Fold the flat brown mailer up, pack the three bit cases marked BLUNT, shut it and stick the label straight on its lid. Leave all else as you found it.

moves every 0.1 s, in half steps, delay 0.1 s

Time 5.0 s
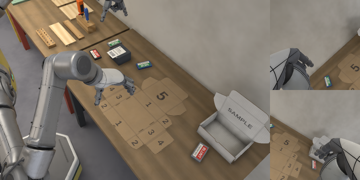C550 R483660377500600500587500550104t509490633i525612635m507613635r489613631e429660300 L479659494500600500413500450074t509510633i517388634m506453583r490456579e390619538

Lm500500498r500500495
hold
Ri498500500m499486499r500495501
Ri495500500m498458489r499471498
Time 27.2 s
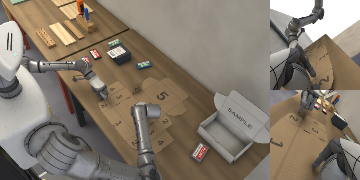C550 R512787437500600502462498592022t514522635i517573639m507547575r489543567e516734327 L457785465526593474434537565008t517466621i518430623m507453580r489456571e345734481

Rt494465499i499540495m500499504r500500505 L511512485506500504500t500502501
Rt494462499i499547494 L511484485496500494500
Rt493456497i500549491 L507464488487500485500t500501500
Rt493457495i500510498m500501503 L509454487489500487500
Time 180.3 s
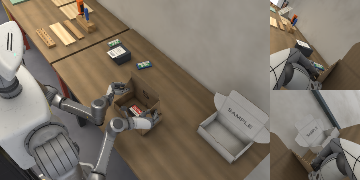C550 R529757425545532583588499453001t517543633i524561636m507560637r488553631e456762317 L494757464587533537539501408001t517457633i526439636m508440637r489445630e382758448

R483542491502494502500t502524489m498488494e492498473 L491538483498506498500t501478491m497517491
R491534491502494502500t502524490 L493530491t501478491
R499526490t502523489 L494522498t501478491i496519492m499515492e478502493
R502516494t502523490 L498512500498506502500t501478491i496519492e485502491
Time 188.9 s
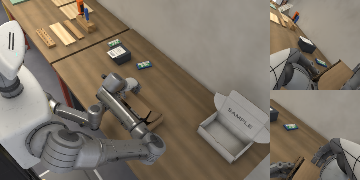C550 R497750453502600508574493566049t513515634i525580635m506581635r489578631e520722355 L490765462588531535537500407000t517458634i526443635m506444635r489448630e374760442

Lt494476490
Rt501508499 Lt495480493i497509497m500508496
Rt501508499 Lt498492498i499503499m500503499
Rt501508499 Lt500500499i500499500m500499500r500499500
Rt501508499 Lt500500499
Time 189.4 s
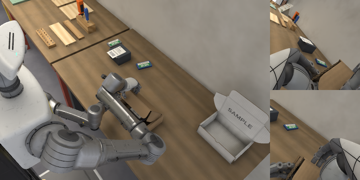C550 R497750452502600508574493567048t513516634i525580635m506581635r489579631e520722355 L490765462588531535537500407000t517459634i525443635m506444636r489448629e374760442

Rt500508499 Lt500500499r500498500
Rt500508499 Lt500501500i500499500m500499500r500498500
Rt500508499 Lt500502500i500497500m500497500r500497500
Rt500508499 Lt499506500i500492499m500491499r500491501
Rt500507499 Lt499507500i500492500m500491500r500489501
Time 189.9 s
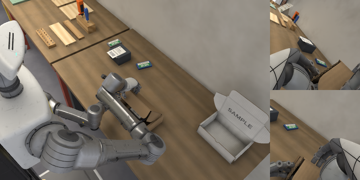C550 R497750452502600508574493567048t513517634i525580635m506581635r489579631e520722355 L490765462589531535536500407005t517462634i526440635m506441635r489445629e374760442

Lt499504500r500489501
Li499497501
Lm501499500r500497501
L494498498t500499501
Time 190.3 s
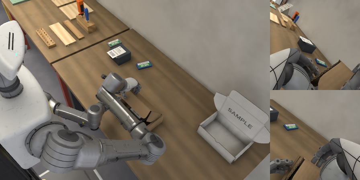C550 R497750452502600508574493567048t513517634i525580635m506581635r489579631e520722355 L490765462589531535536500407018t516467634i525432635m506433635r489433631e374760442

L463498486
L427498475
L406492492e414494504
L405482518e408482524
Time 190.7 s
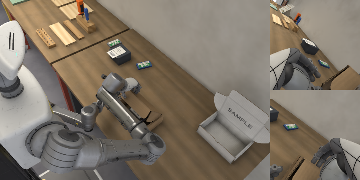C550 R497750452502600508574493567048t513516634i525580635m506581635r489578631e520722355 L480765459588531534536500407019t516467635i525432636m507432635r489432631e366760440

L408476534
R498502500 L411470538e404476504
R494518494507502492500 L415460541e406474496
R487536485515504485500 L423454541e415474484
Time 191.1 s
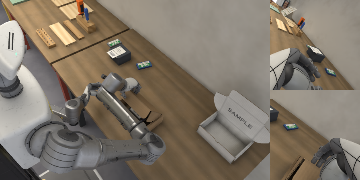C550 R497750453502600509575493566048t513516634i525580635m506581635r489578631e520722355 L460759466589532534536499407018t516467635i525432636m507432635r489432631e345755444

R483542483519504479500t500508499r500499500 L452468529e447484482
R483538483520502477500 L483488509e483496489
R491526489513502485500t500509500i499500501 Le500502496
R498514496t500508500m500498500
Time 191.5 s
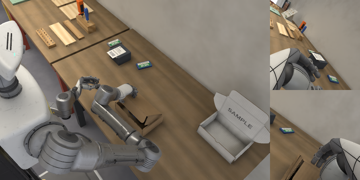C550 R494757450517596521573473562048t513516634i525578634m506581635r489578631e516728351 L451754471589531534536500407018t516467635i525432636m507432635r489432631e333751441

Rt500508499r500499500
hold
Rt500508499i500498500
Rt500508499m500497499
Rt500507499
Rt500508499
Rt500508500 L502500498
Rt500508500
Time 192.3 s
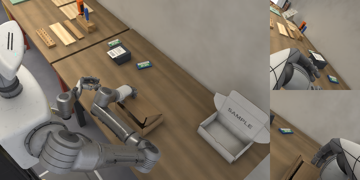C550 R494758450519596522573472562047t513516634i524579635m506581635r489578631e515729350 L452754471589531535536500407018t516467635i525432636m507432635r489432631e333752441

Rt500508499 L500498498
Rt500508499m500498500
R498506496504500498500t500506499i500499500m500499500
R496514496509500493500t500506499m500498500
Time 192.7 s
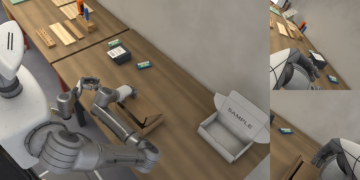C550 R494758450519596522573471562047t513517634i524579635m506581635r489578631e515729350 L452754471589531535536500407018t516467635i525432636m507432635r489432631e334752441

R494522496513500487500t499506499
R494524496515502485500t500508499e491514491
R494528494515502483500t500508500e490514493
R494532494517502479500t500508500e485518489
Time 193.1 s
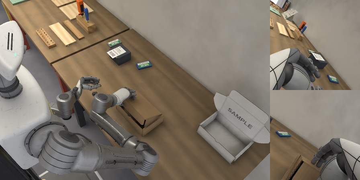C550 R493762449528591531570459558048t513516634i524579636m506581635r489578631e514731348 L452754471589531535536500407018t516467635i525432636m507432635r489432631e334752441

R493526491513502487500t500504500m500499500e487516489
R494510494500500502500t500500499i500499500
R498498496487498515500t500499500i500500499m500500499r500500499
R500492498483498519500i500501500r500501500
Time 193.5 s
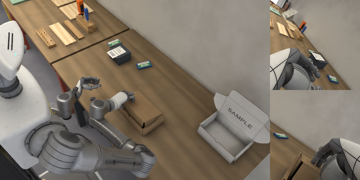C550 R493765448531589532569456557052t512513634i525580636m507582635r489578631e512733347 L452754471589531535536500407018t516467635i525432636m507432635r489432631e334752441

R498490498483498521500t500501500m500501500
R498490496478498525500i500501500r500501500e511486509
R496492494476498528500t499496499i500504500m500503500r500504500e513482513
R496492494476500528500t499493500i500511500m500508500r500511500
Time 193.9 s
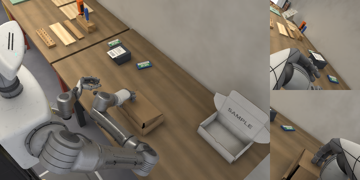C550 R492764448516597520574475562054t513514634i525582636m507585635r489580631e514732348 L452754471589531535536500407018t516467635i525432636m507432635r489432631e334752441

R496494496476498528500t499495500i500511500m499507500r500512500
R496498496476498528500t500499500i500506500m499506500
R496504494480498523500
R494514494487500513500i500499500
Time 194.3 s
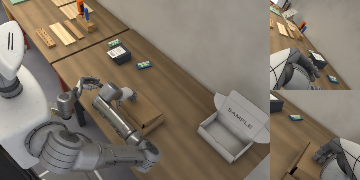C550 R490763446495600503576502565068t512509634i525593636m506595635r489592631e515729351 L452754471589531535536500407018t516467635i525432636m507432635r489432631e334752441

R494520494494500506500m500499501
R494522494m500497501
R496522494m500496501e498504494
R498520496m500495500e500502494
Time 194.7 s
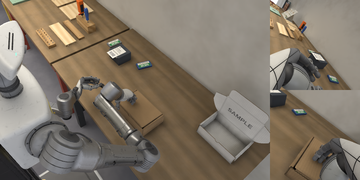C550 R489768445491600499575507566068t512510634i525592636m506596635r489592631e515730351 L452754471589531535536500407018t516467635i525432636m507432635r489432631e334752441

R498514496m500495500
R498508498m500495500
R496486496m500495500
R491444489
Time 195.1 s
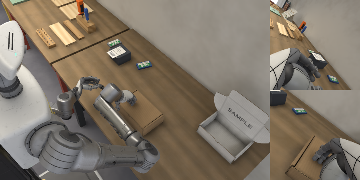C550 R489769445492600499575507565066t512510634i525592636m506593635r489592631e514730350 L452754471589531535536500407018t516467635i525432636m507432635r489432631e334752441

R489426489m500499500
R492454493m500502500
hold
hold
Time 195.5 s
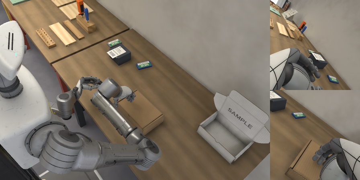C550 R487759444491600499575507565065t512510634i525592636m506591635r489592631e516728352 L452754471589531535536500407018t516467635i525432636m507432635r489432631e334752441

hold
R500498498
L498498500502500500500r500499500
L499500522509506509500t500502500i500498500m500498500r500498500
L499502546517512519500
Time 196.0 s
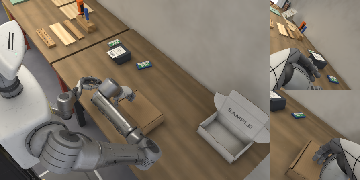C550 R488759444491600499575507565066t512510634i525592636m506592635r489592631e516728352 L452754472588531535536501407018t516467635i525432636m507432635r489432631e333751443

L498502560523514524500
L498500562523516524500r500499500e485458577
L496500560523516524500e485454577
L498500560523514524500e487454571
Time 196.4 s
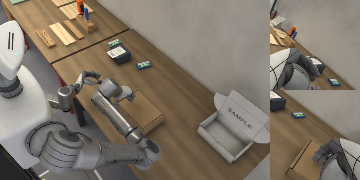C550 R488759444491600499575507565066t512510634i525592636m506592635r489592631e516728352 L452755483586540531525519405022t515468635i525430636m507430635r489430631e330745455

L498500558523514524500e490454565
L498500558524516526500e492450564
L498502558524516526500e494450560
L498500558523514524500e496448556
